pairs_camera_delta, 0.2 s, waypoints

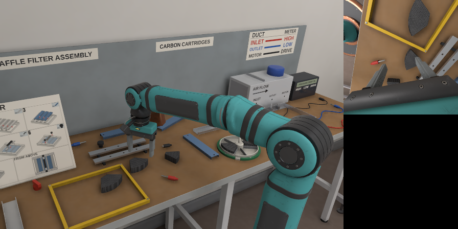R -116 136 1155, -3 90 44, -94 -18 30, 76. Base. Camera 743, 4 -90 -44

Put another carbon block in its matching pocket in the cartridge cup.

position x=-76 y=+19 z=-32 rotation rx=-0.9 ry=+8.3 rz=+4.5 | base forward=+0 left=+0 turn_left=+0.0
